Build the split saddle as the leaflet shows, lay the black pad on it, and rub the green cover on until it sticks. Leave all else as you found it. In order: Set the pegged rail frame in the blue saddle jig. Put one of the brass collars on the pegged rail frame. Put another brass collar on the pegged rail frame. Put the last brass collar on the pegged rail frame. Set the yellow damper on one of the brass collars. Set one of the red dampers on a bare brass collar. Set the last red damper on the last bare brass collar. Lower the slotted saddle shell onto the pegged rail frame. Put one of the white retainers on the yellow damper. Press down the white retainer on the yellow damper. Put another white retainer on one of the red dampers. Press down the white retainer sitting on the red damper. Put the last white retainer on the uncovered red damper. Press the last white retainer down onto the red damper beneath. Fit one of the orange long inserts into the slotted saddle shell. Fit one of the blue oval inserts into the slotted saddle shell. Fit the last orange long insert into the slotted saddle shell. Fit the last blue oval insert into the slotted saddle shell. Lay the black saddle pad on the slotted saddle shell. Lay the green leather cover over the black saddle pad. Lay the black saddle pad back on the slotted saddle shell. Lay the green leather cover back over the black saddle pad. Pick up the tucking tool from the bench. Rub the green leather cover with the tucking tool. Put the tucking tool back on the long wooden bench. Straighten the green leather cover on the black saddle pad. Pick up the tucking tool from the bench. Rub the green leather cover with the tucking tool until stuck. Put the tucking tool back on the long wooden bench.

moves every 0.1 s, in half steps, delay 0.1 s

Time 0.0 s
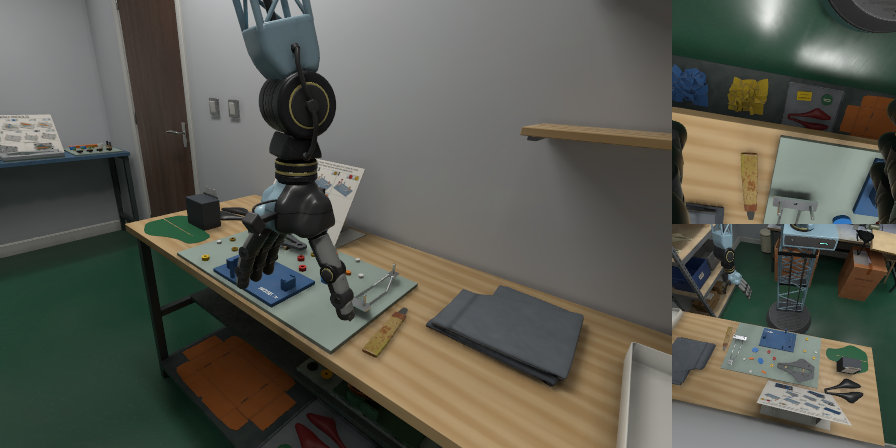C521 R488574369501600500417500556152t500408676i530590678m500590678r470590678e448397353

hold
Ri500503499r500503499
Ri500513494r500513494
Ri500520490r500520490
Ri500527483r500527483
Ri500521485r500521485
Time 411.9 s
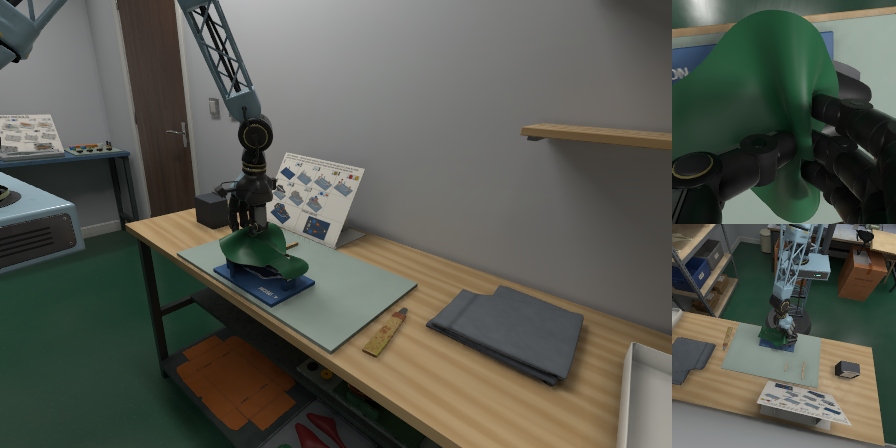C521 R447593471490599511436485576000t500499669i530527678m500521676r470526678e408422434

hold
hold
R500502500493494493500
R499502502485488486500
R496502507482486484500
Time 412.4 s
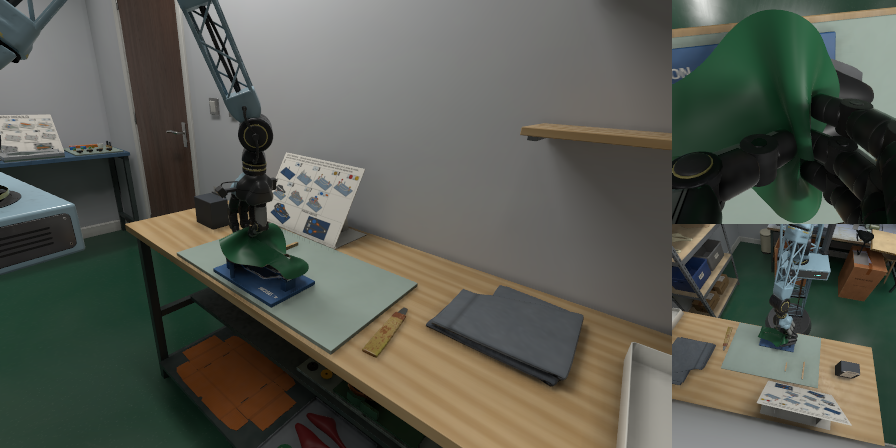C521 R447593470493599508434489574000t500499669i530527678m500521676r470526678e404422438

R497502505482488484500
R498502503485490486500
R498502503489492488500
R499502502494496491500
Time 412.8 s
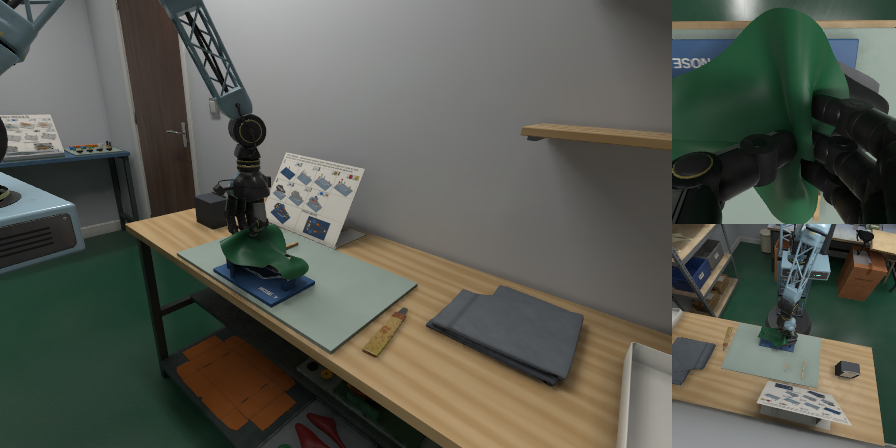C521 R447594471503600497428504569000t500499669i530527678m500521676r470526678e392425447

R500500500
hold
hold
hold
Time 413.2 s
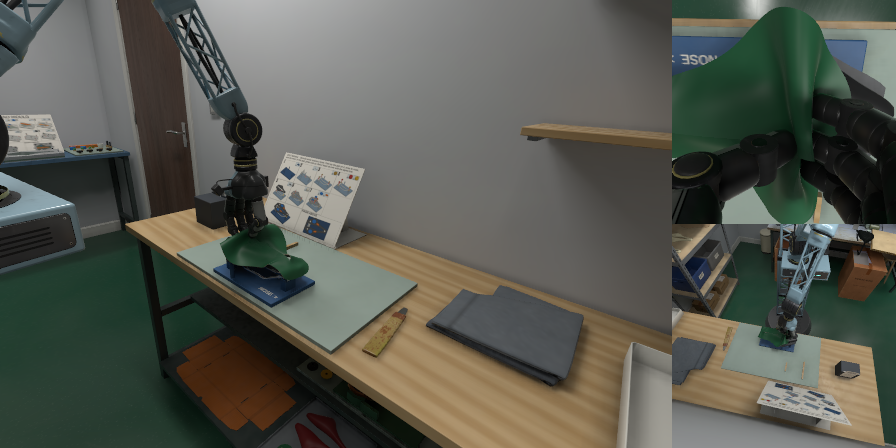C521 R447594471506600495427508568000t500499669i530527678m500521676r470526678e390425448

R491500506498498499500t500472508i500495500m500502503r500497500
R484502514498496499500t500463508i500498500m500506503r500501500
R487502513498498499500t500456507i500503500m500512503r500504500
R493500507498500499500t500478502i500509500m500512501r500508500
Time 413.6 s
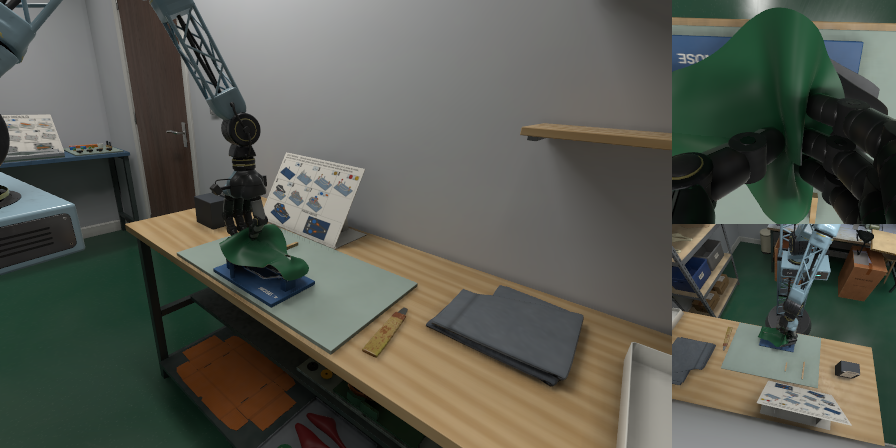C521 R444594473506600494426509567027t500474676i530525678m500524678r470526678e388426450

R495500504499500497500i500511500m500511499r500510500e480504513
R493502503499500497500t500497499i500512500m500510499r500511500e480506513
R495502504497500498500t500497499i500509500m500508499r500509500e485506509
R495502504i500506500e489504507
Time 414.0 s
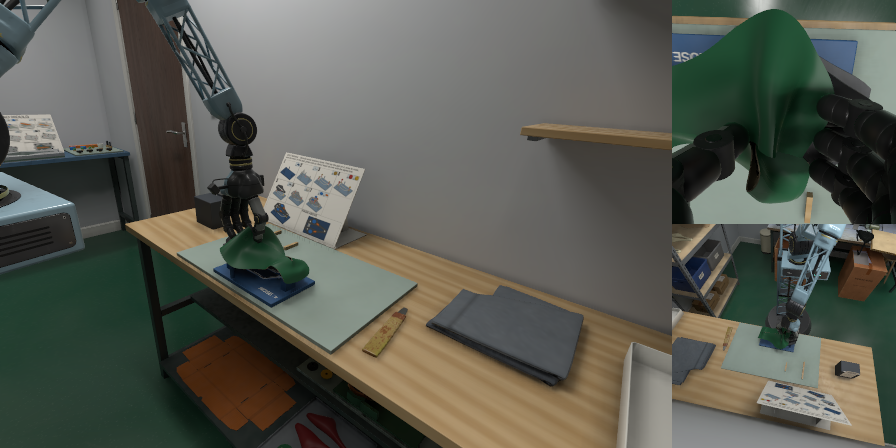C521 R443594474508599493426510567056t500458676i530537678m500538678r470537678e384427452

R495500504498500499500
R495500504
R495502504
R495502504
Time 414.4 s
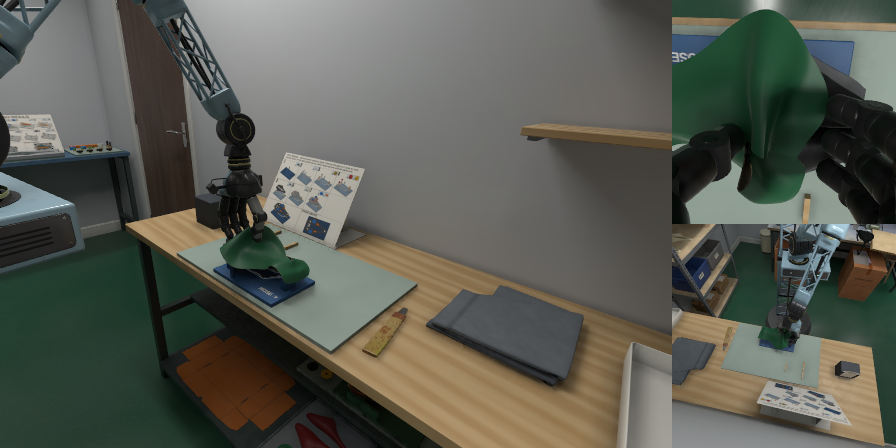C521 R442594475508599492426512567062t500456676i530541678m500541678r470541678e383427453

R495500504
R495500504
R498500503
R497500505
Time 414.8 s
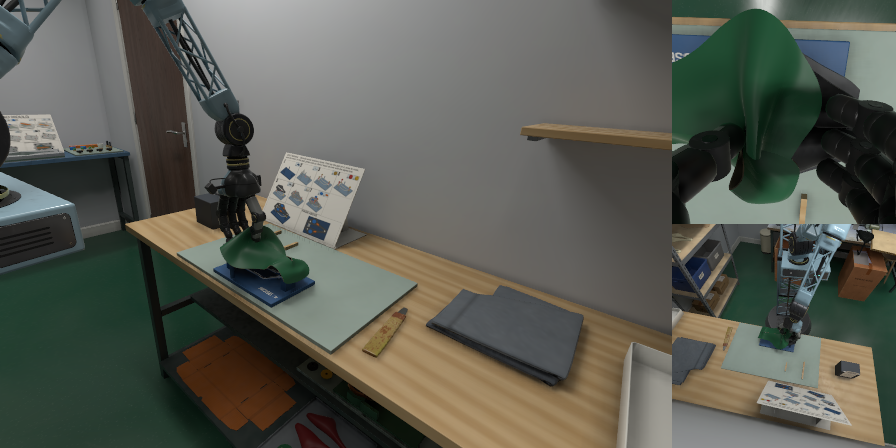C521 R441595476508599492426512567062t500456676i530541678m500541678r470541678e382427453

R495500504
R495500504
R495500504
R495502504
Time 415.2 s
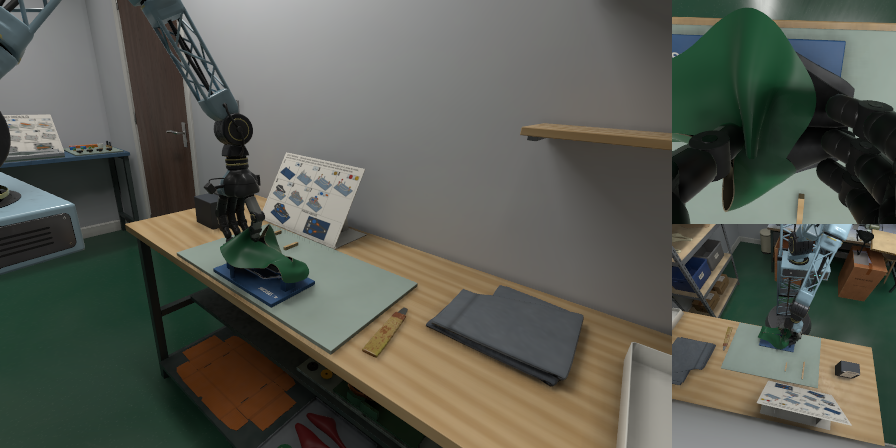C521 R440595477508599492426512567062t500456676i530541678m500541678r470541678e381427454

R495502504
R495500504
hold
R499500502
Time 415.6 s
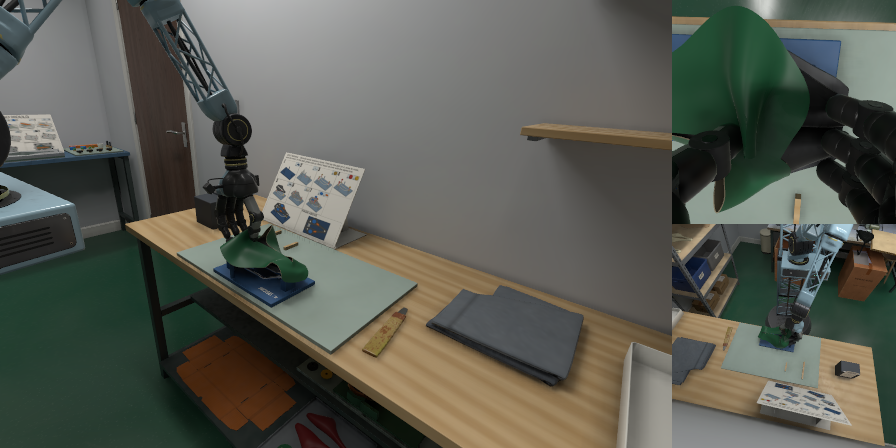C521 R439595478508599492426512567062t500456676i530541678m500541678r470541678e380427454

R499500502
hold
hold
hold
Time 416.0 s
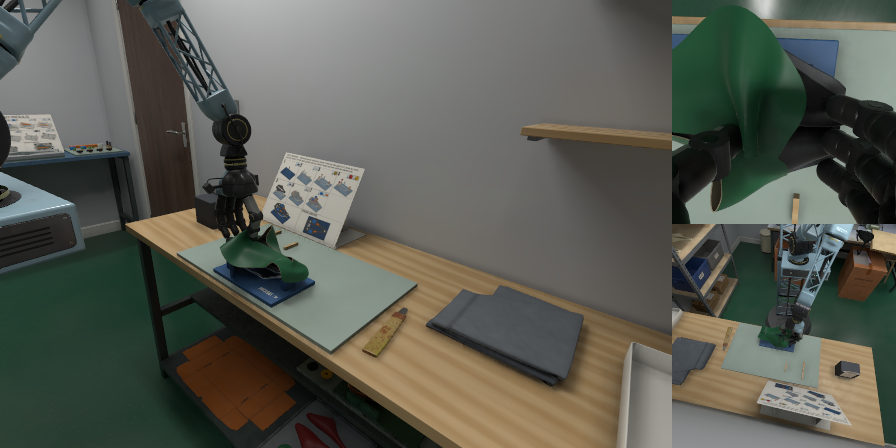C521 R439595478508599492426512567062t500456676i530541678m500541678r470541678e380428454

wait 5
R500496500
R501480498
R503462495
R504446493503500502500
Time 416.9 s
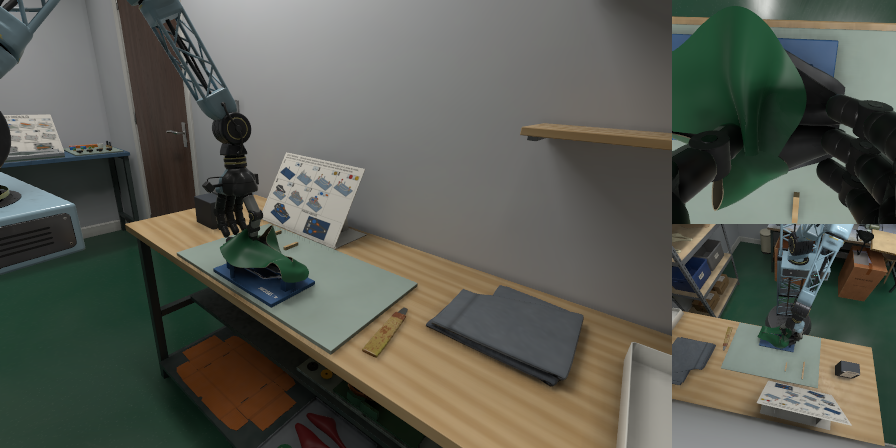C521 R439592478508599492426512566062t500456676i530541678m500541678r470541678e379425451

R504440493507500507500
R510438492510498511500e516458441
R517440487509498513500e522462443
R526448481509500513500
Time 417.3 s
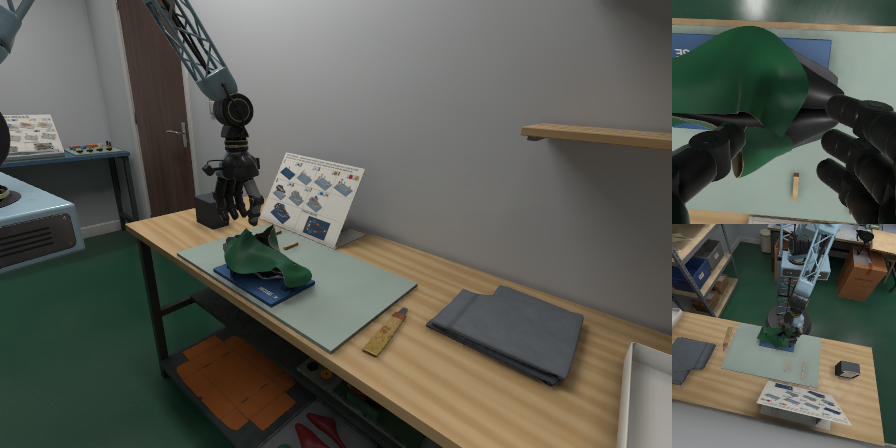C521 R441579476503600498425504566062t500456676i530541678m500541678r470541678e382416439

R534456472509500513500
R539460465510500511500
R539464465510498511500
R536470469510498511500
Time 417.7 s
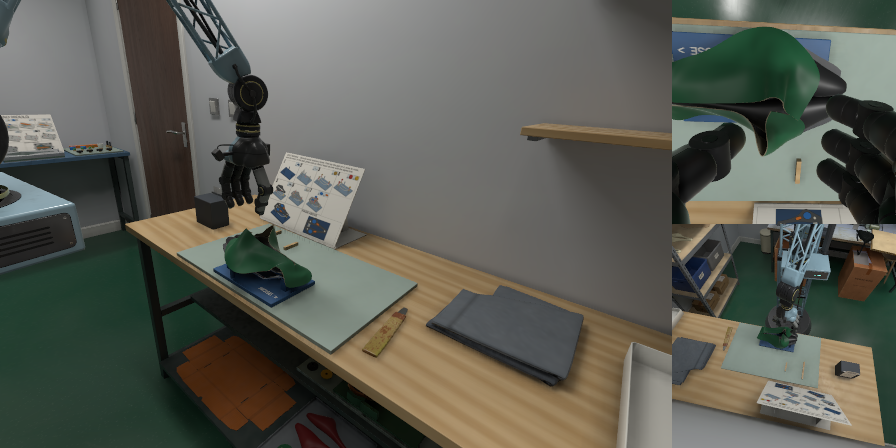C521 R448569470495600505425494566062t500456676i530541678m500541678r470541678e390410427

R530476474506500509500
R516488486
R504496498501500503500
hold
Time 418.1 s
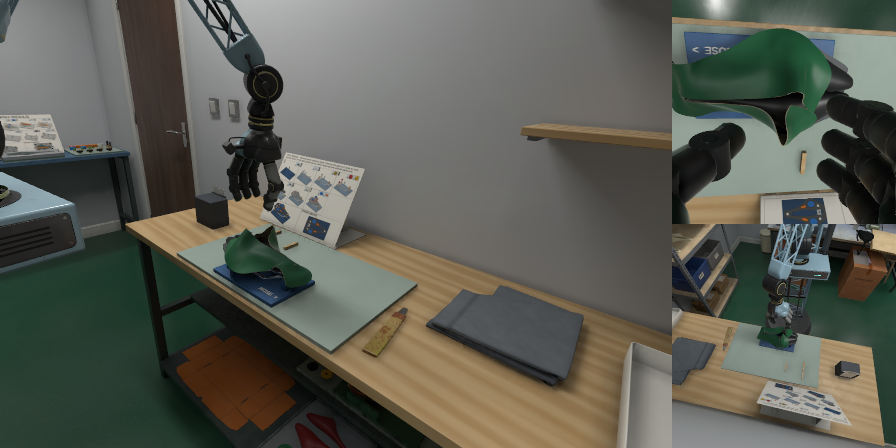C521 R453565466490599508425487565062t500456676i530541678m500541678r470541678e394409423

hold
hold
Rt500489500i500513500m500513500r500513500
Rt500479500i500516501m500516501r500516501
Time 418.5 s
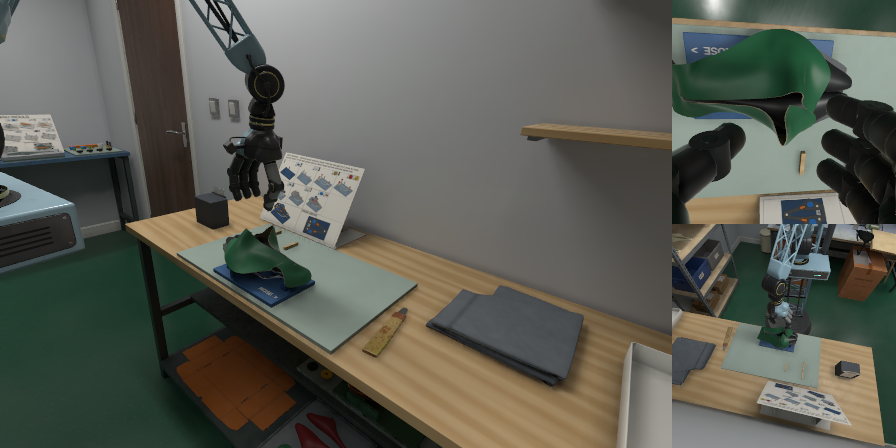C521 R453565466490599508425487565063t500456676i530542678m500542678r470541678e394409423

Rt500491502i500516500m500516500r500516500
Rt500488501i500517499m500517499r500517499
Rt500483498i500517498m500514499r500517498
Rt500482498i500517498m500511500r500517498
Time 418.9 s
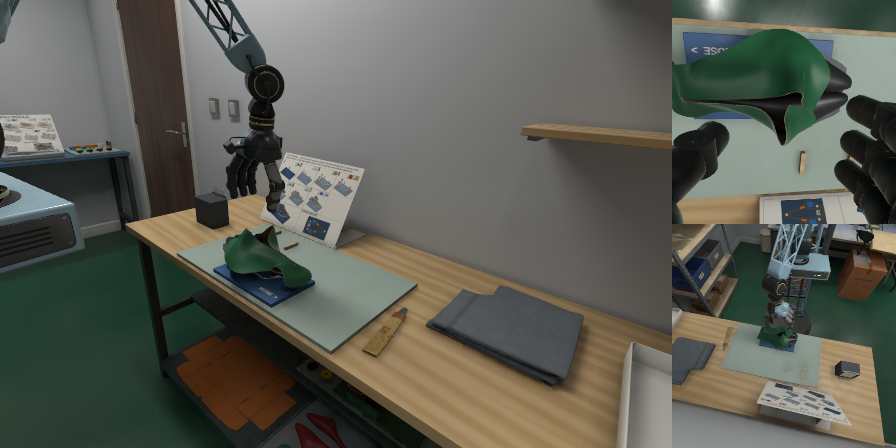C521 R453565466490599508425487565100t500440677i530563678m500563678r470563678e394409423

Rt500484498i500517497m500507500r500517497
Rt500489499i500517496m500506500r500517496
Rt500491499i500516495m500506500r500516495
Rt500492499i500514495m500506500r500514495
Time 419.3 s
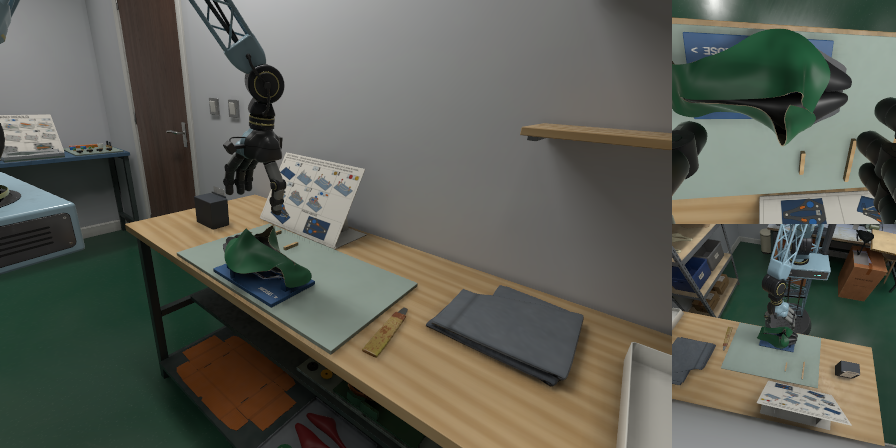C521 R453565466490599508425487565128t500422675i530585675m500573678r470584675e394409423

Rt500492499i500511496r500511496
Rt500493499i500508498r500508498
R501502498t500492498i500506498r500506498
R504512490498500496500t500490497i500505498r500505498
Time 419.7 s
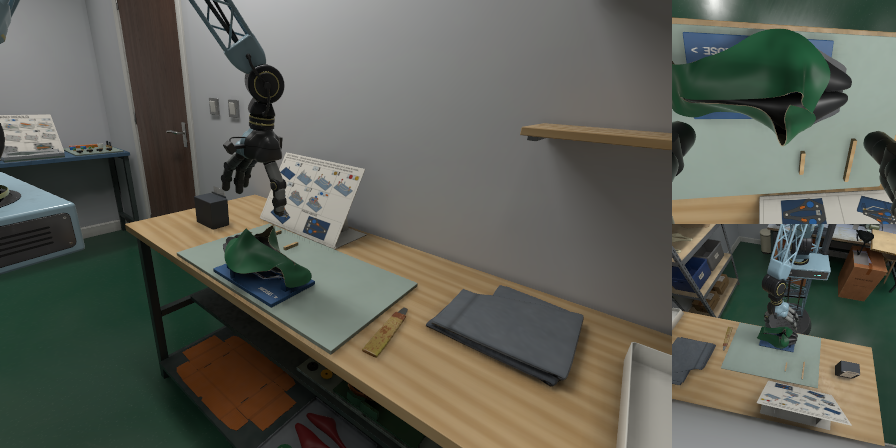C521 R453565466490599508425487565141t500414674i530598670m500578678r470598670e394410423

R507524481495500492500t500489496i500505498r500505498
R508534479492500490500t500489496i500505499r500504499e495514527
R508538479492500490500t500490496i500504499r500504499
R506540487492500490500t500490496i500504499r500504499
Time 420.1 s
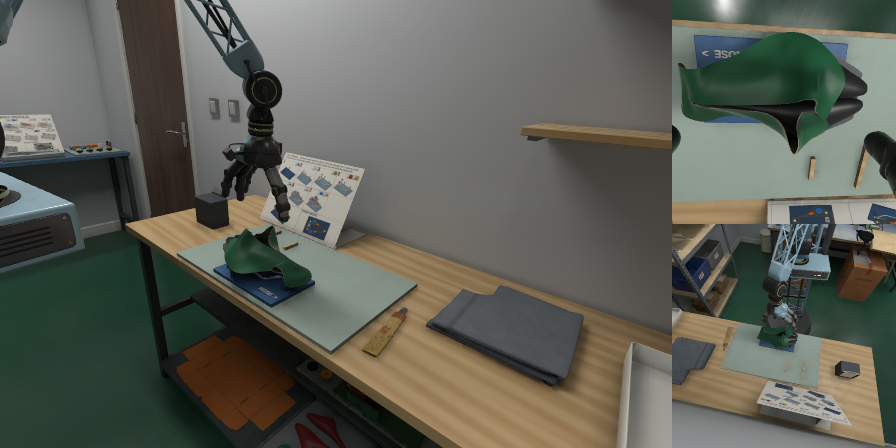C521 R455571462495600504425493565152t500402670i530605668m500578678r470604668e394412428

R505540489492500490500t500490496i500505498r500504499
R503538495492500490500t500490495i500505498r500504498
R501534498492500490500i500505497r500505498
R498520499i500505498r500505498
